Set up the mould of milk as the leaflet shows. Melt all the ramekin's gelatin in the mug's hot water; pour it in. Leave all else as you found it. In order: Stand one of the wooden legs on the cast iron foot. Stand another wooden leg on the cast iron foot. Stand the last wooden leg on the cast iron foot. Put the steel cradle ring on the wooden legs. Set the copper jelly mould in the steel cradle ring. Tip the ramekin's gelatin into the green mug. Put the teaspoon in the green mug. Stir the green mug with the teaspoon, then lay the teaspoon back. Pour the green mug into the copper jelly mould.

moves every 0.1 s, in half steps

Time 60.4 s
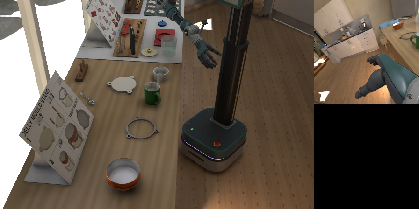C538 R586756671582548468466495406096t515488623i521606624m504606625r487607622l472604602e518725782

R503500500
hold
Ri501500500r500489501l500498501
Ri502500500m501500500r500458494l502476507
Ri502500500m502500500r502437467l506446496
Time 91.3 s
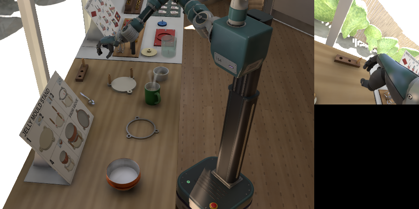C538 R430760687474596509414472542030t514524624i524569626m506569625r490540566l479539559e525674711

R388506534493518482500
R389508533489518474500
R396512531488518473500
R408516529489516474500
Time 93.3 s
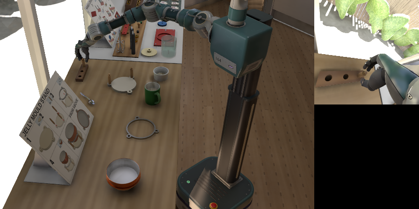C538 R401775696501600500418501557030t514524624i524569626m506569625r490540566l479539559e500697693

R504530499
R504516499
hold
hold
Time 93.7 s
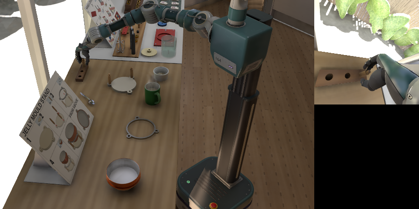C538 R401779696501600500418501557030t514524624i524569626m506569625r490540566l479539559e499699692

hold
Rt501504501i499493500m500495500
hold
Rt500504500i500493499m500494499
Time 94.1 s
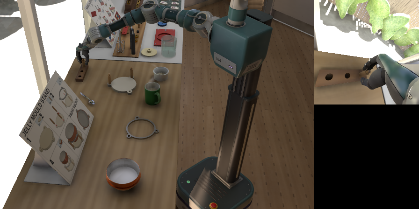C538 R401779696501600500418501557022t515527625i523563626m506565625r490540566l479539559e499699692

Rt500506500i500493500m500494500
Ri500494500m500495500
Rt500505500i500494500m500495500
Rt500501500i500498500m500495500
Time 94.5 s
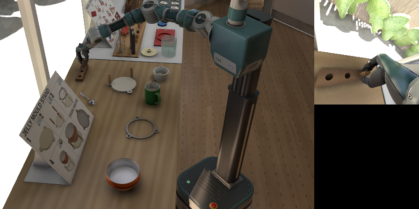C538 R401779696501600500418501557012t515532625i524558626m506558625r490540566l479539559e499699692

Ri500499499m500495500
Rm500495500
Rm500495500
Rt501507498i499496499m500499499
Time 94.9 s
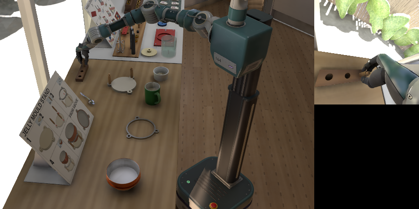C538 R401779696501600500418501557010t515531625i524558625m506553626r490540566l479539559e499699692

Rt501510497i499495499r500500497l500500498
hold
Rt501507498i499494498m500498498r500500497l501500497
Rt501506499r500500497
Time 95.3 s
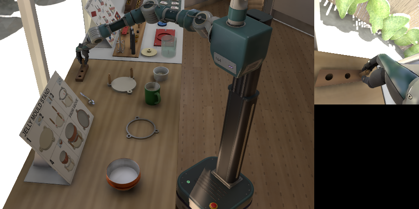C538 R401779696501600500418501557008t514533624i524558626m506554625r490540562l479539557e499699692

Rm500497499r500500497l501501498
Rl500500498
R503486500t502508498r500501498l500500498
R503466500l500501498
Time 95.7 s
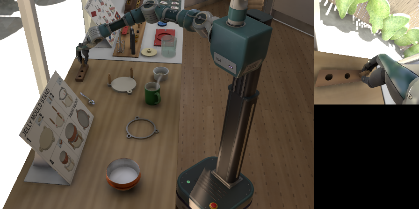C538 R401777696501600500418501557008t514533625i524557626m506554625r491541559l479540554e499699692

R511444492500496503500i498494498r499501498
R527428479500490503500l500501499
R548428464500480500500r499501499l500501499
R566440450500470500500t502509498i499493498r500501499
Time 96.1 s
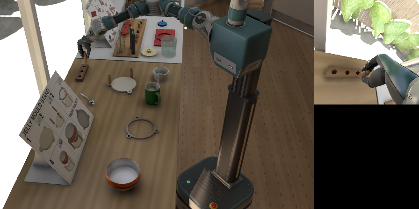C538 R407764691500600500413500549008t514533624i524558626m506554625r490542558l478541553e505691699

R578458440500462500500r500501499l500500499
R583466436499460499500r500501498l500500499e555456539
R583470433499460499500l500500499e549462530
R581472434499460499500e548464526
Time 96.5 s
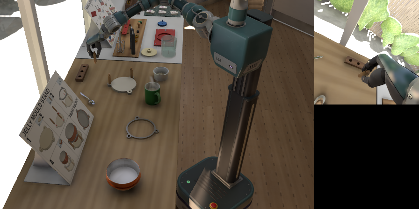C538 R423757678500600500403500524007t514533625i525557626m506554625r490543556l478542552e516681707

R583474436500460500500e546462522
R583474436500460500500e542468517
R583480433499460499500
R581486434499460499500
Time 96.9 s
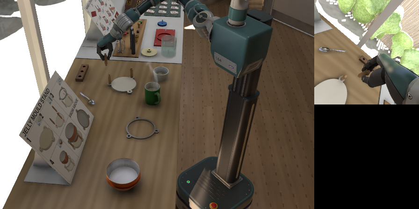C538 R439753665500600500400500496007t514533625i525557626m506554625r490543556l478542551e526674711

R581498434499460499500
R581510434500462500500
R581526434499462499500
R580538436499462499500
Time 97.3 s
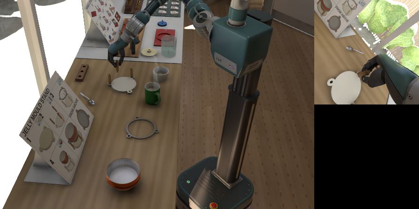C538 R455756652500600500405500469007t514533625i525557626m506554625r490543556l478542551e531670712

R577546439500462500500
R571552441500464500500
R558552454500472500500
R540546469499482499500
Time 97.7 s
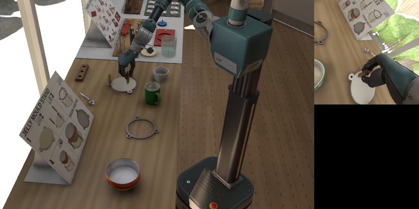C538 R468766641499600500414500449007t514533625i525557626m506554625r490543556l478542551e528672712

R521532482499490499500
hold
hold
hold
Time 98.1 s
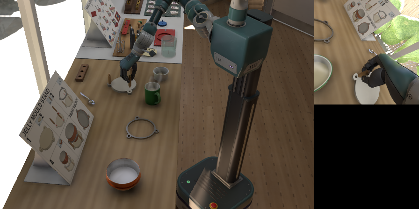C538 R470769640500600500416500446007t514533625i525557626m506554625r490543556l478542551e527674712

Rt503509497i498492497
hold
hold
R500500500
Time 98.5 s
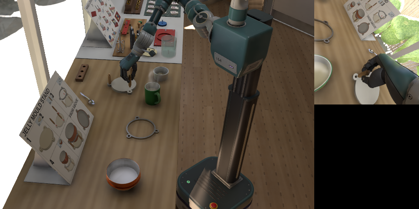C538 R470769640500600500416500446007t515533624i525557626m506553625r490543556l478542551e527674712

hold
hold
hold
R503510497
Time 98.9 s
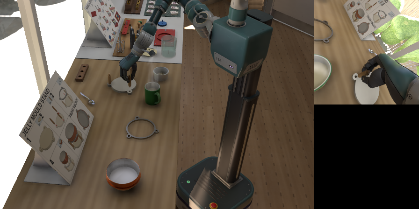C538 R469769640500600500416500446007t515533624i525557626m506553625r490543556l478542551e526674712

R503520494
R503522494
R503520497
R501516499
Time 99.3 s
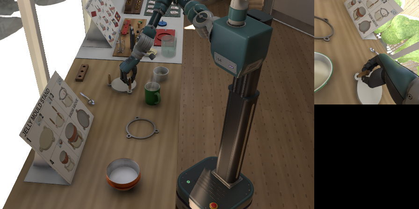C538 R470774640500600500416500446007t515533624i525557626m506553625r490543556l478542551e524677711

R501514499
R501510499
R503512500
R503512500
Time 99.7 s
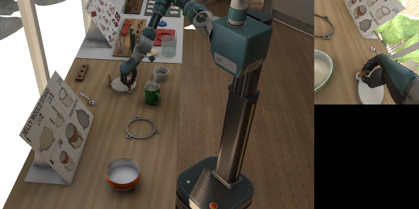C538 R469776640500600500416500446007t515533624i525557626m506553625r490543556l478542551e523678711

R503510497
R503506497
hold
hold
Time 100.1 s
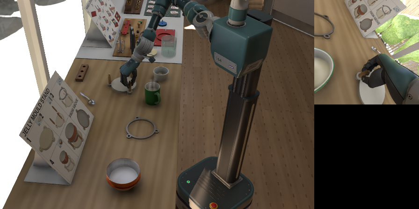C538 R470778640500600500416500446007t515533624i525557626m506553625r490543556l478542551e522679710

hold
R503500500t501505499i499496499m500499500
R503502500t500501500i500499500m500499500
Rt500499500i500501500m500501500
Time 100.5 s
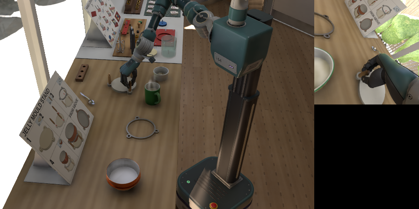C538 R470778640500600500416500446009t514532625i525558626m506554625r490543556l478542551e522679710

Rt500498500i500502500m500502500
R501500499t500498500i500502500m500503500
Rt500497500i500503500m500503500
Rt500493500i499509499m500511500r500500503l500500501
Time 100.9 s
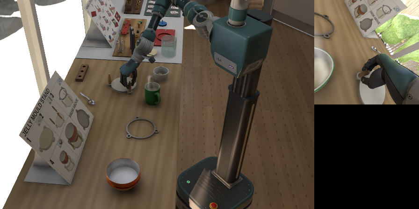C538 R470778640500600500416500446015t514529625i525561626m506557625r490543556l478542551e522679710

Rt501493500i499509499m500513500r500499504l501497503
Rt501496500r500497505l501498505
Rr500498505l500499503
R501494499i500502500m500502500r500500504l500500502
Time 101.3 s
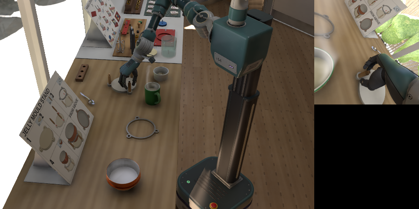C538 R470778640500600500416500446030t515524625i524569625m506569625r490540562l478539556e522679710

R503478500t500494500i500507500m500507500r500501503l501500502
R503460494501500501500t500488500i500512500m500512500r500500502l501500502e520488509
R506450477501494504500t500484500i500515500m500516500r500500502
R508454453500486508500t500483500i500516500m500517500l500500502
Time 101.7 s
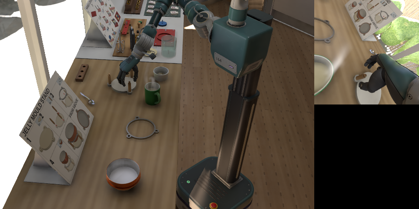C538 R470770637498600500417499444059t515510625i524584625m506584625r490541565l479539558e525677711

R509478427498476513500t500483500i500516500m500517500r500500501
R509502407500470517500i500511500
R512514398500466517500
R514518397500466517500
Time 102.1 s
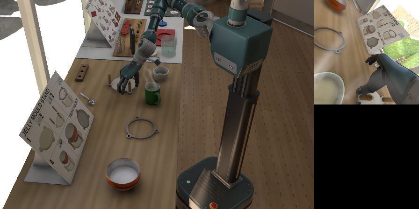C538 R471770618487599498432490428087t515496625i524597625m507598625r490541566l478539559e517684707

R519518397501464513500
R525518397503464509500
R531518397504464504500
R534518397504464501500
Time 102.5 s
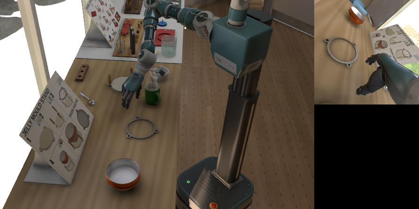C538 R476774597483598497453489413087t515496625i524597625m507598625r490541566l478539559e503694697

R536518400506464497500
R541518404507464493500e444534426
R542516411507466490500
R538512418507470490500
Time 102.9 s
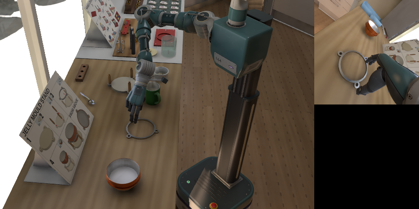C538 R483778578489599498475496403087t515496625i524597625m507598625r490541566l478539559e492702682

R532510438507476493500
R523508458504484496500
R513504479
hold
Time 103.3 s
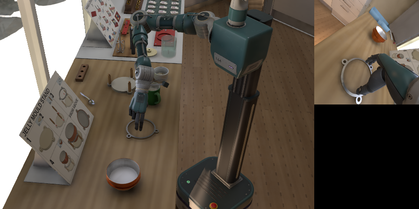C538 R487780570492600500485499401087t515496625i524597625m507598625r490541566l478539559e487705672

R503498500500500500500
hold
hold
R503520497
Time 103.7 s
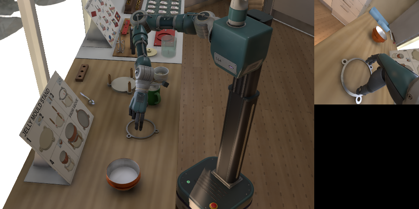C538 R487780570492600500485499401087t515496625i524597625m507598625r490541566l478539559e487705672

R501540496499500499500
R501546496
R501536499
R504520499
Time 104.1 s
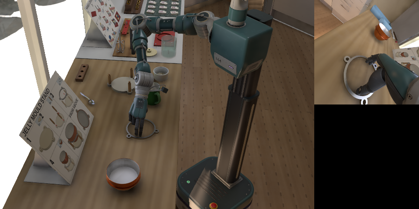C538 R487788570493600500485499401087t515496625i524597625m507598625r490541566l478539559e487709670

hold
hold
Rt501500500
hold
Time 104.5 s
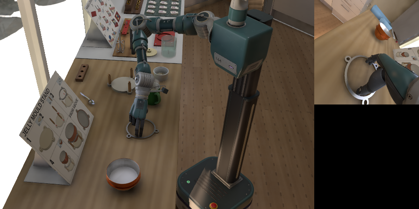C538 R487788570493600500485499401087t514496625i524597625m507598625r490541566l478539559e487709670

R501502499
hold
R503504500
hold
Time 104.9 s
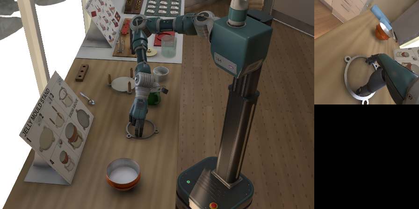C538 R487788569493600500485499401088t514495624i524597625m507598625r490541566l478539559e486709669

Rt501502500
hold
Rt502502500
hold
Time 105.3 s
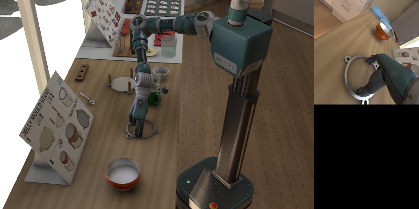C538 R487789570493600500485499401089t514494624i524598625m507598625r490541566l478539559e486709669

Rt502500501i499503500m500502501
R501504501500500500500t502494500i499505500m500509501
Rt502493499i500506499m500511500
Rt502493498i500505499m499511499
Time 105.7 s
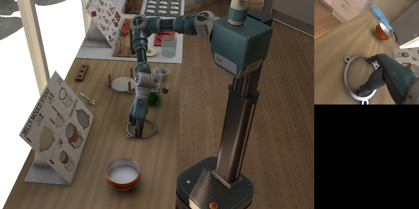C538 R487788570493600500485498401095t516493625i523603625m507602626r490541566l478539559e486709670

Rt501492498m499510499
Rt501491497m499510498
Rt501490497m499511498
Rt501489496m499512498
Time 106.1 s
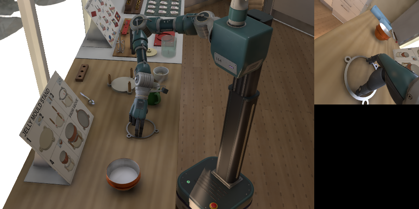C538 R487788570493600499485498401095t515493624i523603625m506602626r490541566l478539559e487709670

Ri501504499m499513498
R501504501t501488495m499514497
Rt501487495i501504498m499515497
Rt501486495i501505499m499515497
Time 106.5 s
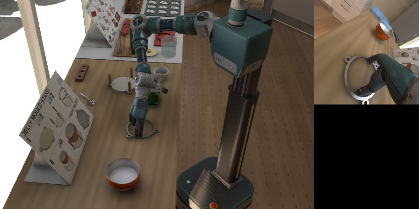C538 R487788570493600499485498401096t515493624i524604625m507602626r490541566l478539559e487709670

Rt501485495m499516497
Rt498485494m499517496
Rt502484494i501505498
Rt503483494i501506498m499518496
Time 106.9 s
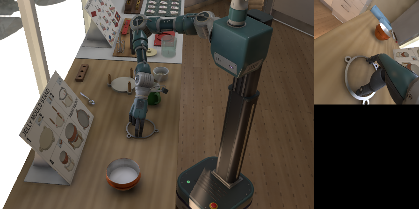C538 R487789570493600499485498401095t515493624i524604625m507603626r490541566l478539559e487709670

Rt499483493
R503504500t502481492m499519495
Rt498481492i501506498
Rt501480492m498520495
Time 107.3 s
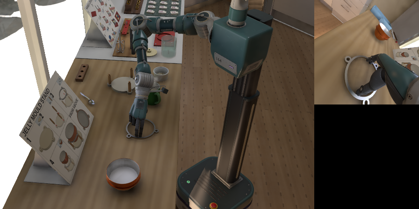C538 R487789570493600499485498401095t514494624i524605625m507603626r490541566l478539559e487709670

Rt497479491i501506497m498520494
Rt502478490m498521494
Rt501477490i501507497
Rt502476489m499522494
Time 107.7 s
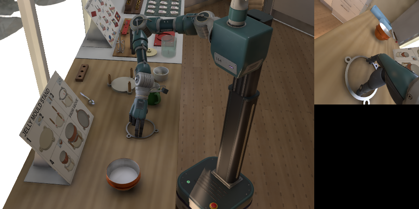C538 R487789570493600499485498401095t514494624i523604625m506603626r490541566l478539559e487709670

R501506501t503475489i502509497
Rt502474488m499523493
R503504500t502473488m498524493
Rt502472487i501509497
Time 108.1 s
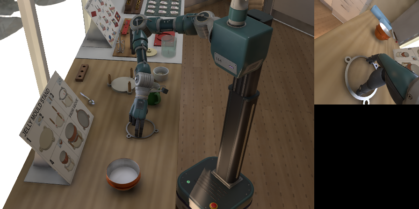C538 R487789570493600500485499401096t514494625i524605624m506603626r490541566l478539559e487709670

Rt502471486m498525492
Rt502472487i502509496
Rm498526492
hold
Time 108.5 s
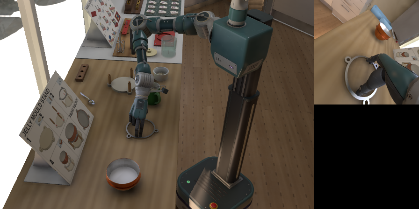C538 R487789570493600500485499401095t514494625i523604625m506604626r490541566l478539559e486709670

Rt503472488i502510496m498527492
Rt503473488m498527491
Rt504473488i502511495m498528491
Rt504472488
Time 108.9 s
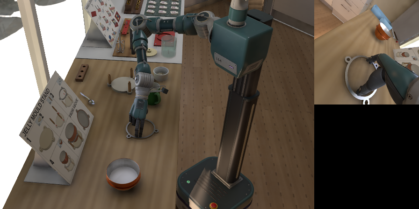C538 R487788570493600500485499401096t514494625i523605625m506604626r490541566l478539559e486709669

R501504501t504471487m498528490
hold
Rt505471487m498529490
hold
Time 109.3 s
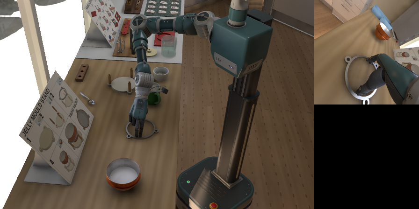C538 R487788570493600500485499401095t515494625i523605625m506604626r490541566l478539559e486709669

Rm498529489
Rt505471487i503511495m498530489
hold
Rt505471487
